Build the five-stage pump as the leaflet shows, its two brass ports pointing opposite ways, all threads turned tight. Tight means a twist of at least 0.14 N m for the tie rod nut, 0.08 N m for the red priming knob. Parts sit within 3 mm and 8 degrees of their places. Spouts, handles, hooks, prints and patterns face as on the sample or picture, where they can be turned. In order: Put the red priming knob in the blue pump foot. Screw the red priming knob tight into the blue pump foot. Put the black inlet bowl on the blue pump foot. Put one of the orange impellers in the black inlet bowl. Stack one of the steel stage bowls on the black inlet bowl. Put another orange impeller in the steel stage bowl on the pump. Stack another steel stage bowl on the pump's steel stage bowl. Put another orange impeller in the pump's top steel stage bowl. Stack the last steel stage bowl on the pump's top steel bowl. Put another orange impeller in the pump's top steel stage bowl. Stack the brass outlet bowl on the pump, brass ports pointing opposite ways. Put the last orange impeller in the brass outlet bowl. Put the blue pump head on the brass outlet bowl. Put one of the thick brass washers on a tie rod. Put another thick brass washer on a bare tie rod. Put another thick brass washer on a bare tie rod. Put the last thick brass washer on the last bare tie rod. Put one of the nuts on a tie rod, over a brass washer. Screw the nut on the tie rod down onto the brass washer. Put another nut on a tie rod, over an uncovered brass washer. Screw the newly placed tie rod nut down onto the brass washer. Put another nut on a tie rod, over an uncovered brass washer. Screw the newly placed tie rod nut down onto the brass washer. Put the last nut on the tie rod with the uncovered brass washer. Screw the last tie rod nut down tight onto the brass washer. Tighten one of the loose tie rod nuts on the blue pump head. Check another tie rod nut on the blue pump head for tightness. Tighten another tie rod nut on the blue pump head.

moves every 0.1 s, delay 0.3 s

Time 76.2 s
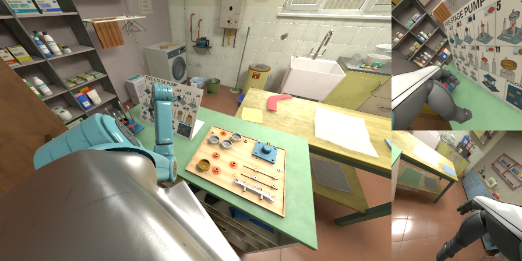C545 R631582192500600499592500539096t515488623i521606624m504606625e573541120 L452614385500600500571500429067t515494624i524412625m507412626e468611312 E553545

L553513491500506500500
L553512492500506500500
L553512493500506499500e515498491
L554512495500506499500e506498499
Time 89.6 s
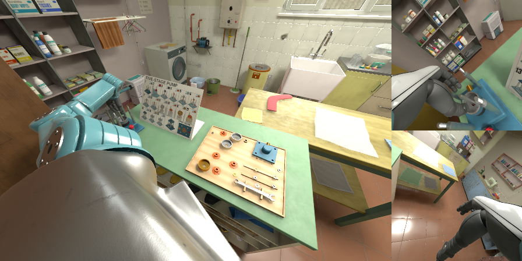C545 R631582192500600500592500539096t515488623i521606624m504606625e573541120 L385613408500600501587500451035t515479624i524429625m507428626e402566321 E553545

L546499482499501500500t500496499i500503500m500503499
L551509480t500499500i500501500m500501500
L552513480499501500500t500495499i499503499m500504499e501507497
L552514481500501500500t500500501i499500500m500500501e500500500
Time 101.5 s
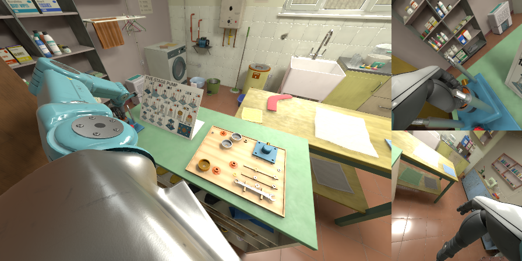C545 R631581192500600500592500539096t515488623i521606624m504606625e573541120 L385627408500600500591500459013t514466624i524438625m506438625e409540335 E553545

Lt501491497i499506498m500505498
Lt500497499i500502499m500502499
Lt500501500i500499500m500499500
Lt500501500i500498500m500498500
Lt500502500i500498500m500498500
Li500498500
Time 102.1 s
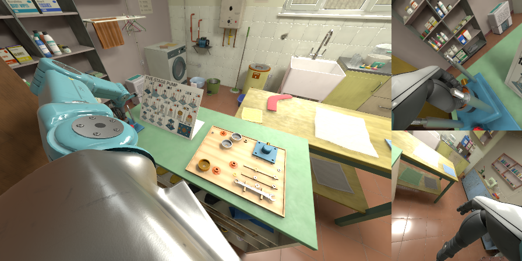C545 R631581192500600500592500539096t515488623i521606624m504606625e573541120 L385628408500600500591500459013t514467624i524438625m506438625e409541335 E553545

Lm500499500
hold
hold
L500488500t500506500i500493500m500494500
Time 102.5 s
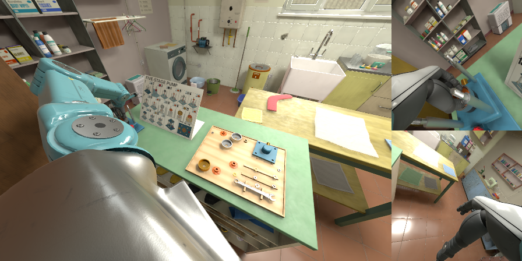C545 R631581192500600500592500539096t515488623i521606624m504606625e573541120 L385628408500600500591500459018t514469624i524436625m506436625e409541335 E553545

L500474500t501513500i500485500m500488500
L500459499t501518500i500482500m500484500
L501449499t501520500i500482500m501482500
L505445499i500489500e486488481
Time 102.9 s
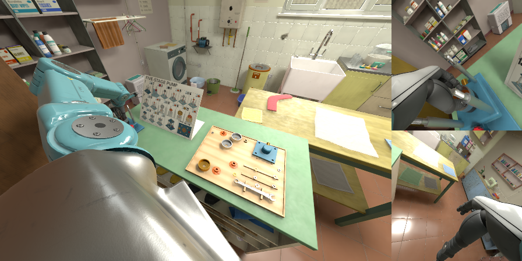C545 R631581192500600500592500539096t515488623i521606624m504606625e573541119 L385626408500600500591500459021t514470624i524434625m506435625e409540334 E553545

L512450497500501500500i500495500
L529472493500502499500m500497500
L547495490499504500500
L556509488499505500500
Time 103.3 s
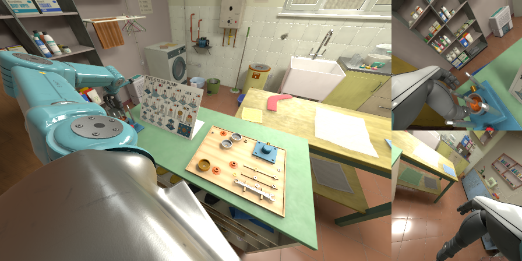C545 R631582192500600500592500539096t515488623i521606624m504606625e573541120 L386606407499600500591500459061t515491624i524413625m506415625e403534328 E553545

L557512488500505500500
L556513487500505499500
L556512487499504499500
L556512487499504500500
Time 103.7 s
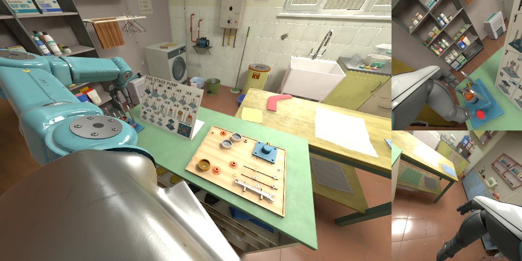C545 R631582193500600500592500539096t515488623i521606624m504606625e573541120 L403600404499600500589500454066t515494624i524412625m506412625e401532325 E553545

L555512487500505500500
L555512487500505500500
L555512487500505499500
L556512488500505499500
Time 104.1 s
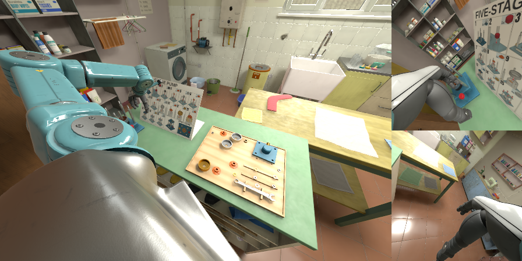C545 R631582193500600500592500539096t515488623i521606624m504606625e573541120 L427605398500600500586500449067t515494624i524412625m506412625e405534331 E553545

L556512488499504500500
L556512487499504500500
L555512487500505500500
L555512487500505500500
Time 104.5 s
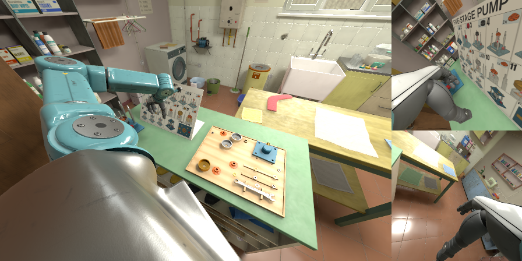C545 R631582193500600500592500539096t515488623i521606624m504606625e573541120 L450610393500600501582500442067t515494624i524412625m506412625e413539339 E553545

L555512487500505499500
L556512488500504499500e543517516
L555512488500504500500e545517513
L556511488500505500500e547518510
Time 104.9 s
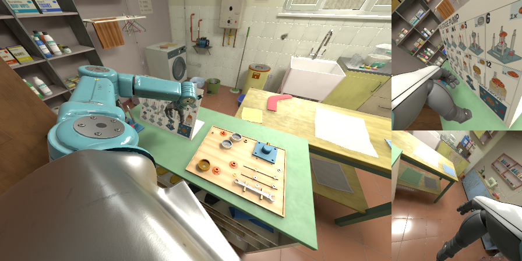C545 R631582193500600500592500539096t515488623i521606624m504606625e573541120 L474616387499600500578500437067t515494624i524412625m506412625e428548348 E553545

L555512486500505500500e547518506
L555511487500505500500e549516503
L556511487500505499500e550514499
L556512487500505499500
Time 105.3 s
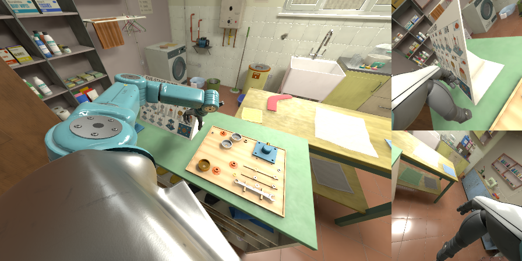C545 R631582192500600500592500539096t515488623i521606624m504606625e573541120 L497620382500600500574500432067t515494624i524412625m506412625e446556353 E553545

L555512487500505500500
L552514488500504500500
L548516489501504500500
L532520492
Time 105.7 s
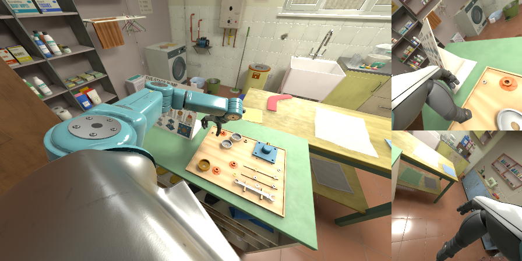C545 R631582193500600500592500539096t515488623i521606624m504606625e573541120 L521625376500600500568500427067t515494624i524412625m506412625e468562353 E553545

L515521496500502499500
L503514499
L500505501
hold
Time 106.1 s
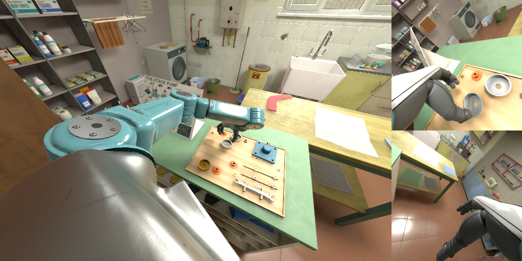C545 R631582193500600500592500539096t515488623i521606624m504606625e573541120 L540632372499600500565501424067t515494624i524412625m506412625e486568348 E553545

hold
hold
L500500500
hold
